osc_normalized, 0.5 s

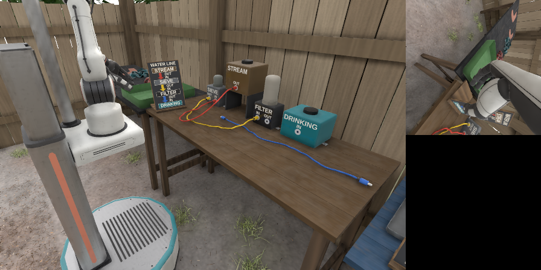R 327 389 185, 64 -39 -66, 22 92 -34, 61, tips 21 26 177, 30 107 178, 6 108 178, -17 108 173, -39 111 155. Base. Camera -162 -961 579, 55 69 -48, 78 -63 -1

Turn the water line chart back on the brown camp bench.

[0.023, 0.001, -0.011, 0.000, 0.000, 0.000, 0.11, 0.000, 0.000, 0.000, 0.000, 0.000, 0.000, 0.000, 0.000, 0.000, 0.000, 0.000, 0.000, 0.000, 0.000, 0.000, 0.567, 0.017, 0.000]
